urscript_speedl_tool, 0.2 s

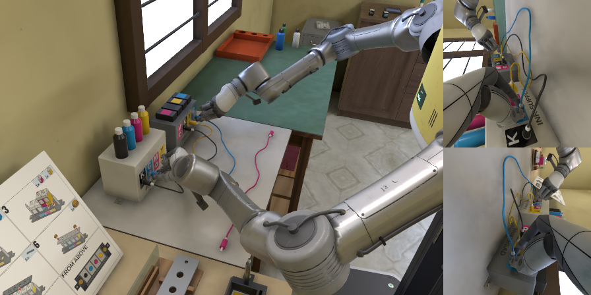R -43 667 1113, -77 59 24, -29 0 -96, 0, tips 17 40 134, 17 62 136, 7 48 68, -11 46 60. L -146 667 800, -76 59 27, -33 1 -94, 0, tips 17 -40 134, 18 -63 136, 7 -49 68, -12 -47 60. Base. Camera 727, 2 58 81, 100 -4 0

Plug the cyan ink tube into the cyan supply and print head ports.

speedl(in_tool([-0.009, -0.005, 0.014, 0.00, 0.00, 0.00]), a=5) # right
rq_move(255) # right
set_thumb([0.000, 0.000, 0.000]) # right
set_index([0.000, 0.000, 0.000]) # right
set_middle([0.000, 0.000, 0.000]) # right
set_ring([0.000, 0.000, 0.000]) # right
speedl(in_tool([-0.008, 0.005, 0.012, 0.00, 0.00, 0.00]), a=5) # left
rq_move(255) # left
set_thumb([0.000, 0.000, 0.000]) # left
set_index([0.000, 0.000, 0.000]) # left
set_middle([0.000, 0.000, 0.000]) # left
set_ring([0.000, 0.000, 0.000]) # left
set_base([0.000, 0.000, 0.00])
